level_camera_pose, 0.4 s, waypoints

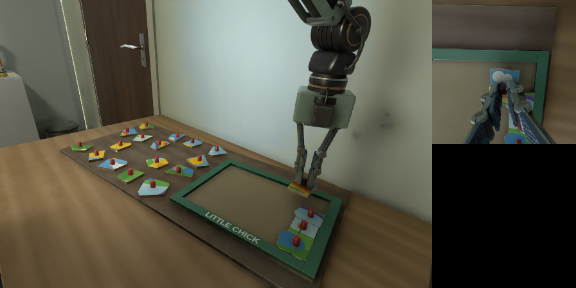R 205 256 428, 0 100 1, 94 0 -34, 10. Base. Camera 1061, 2 41 91, 100 -4 0
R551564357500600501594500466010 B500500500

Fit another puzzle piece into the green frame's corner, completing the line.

R560568353501600501596499473000
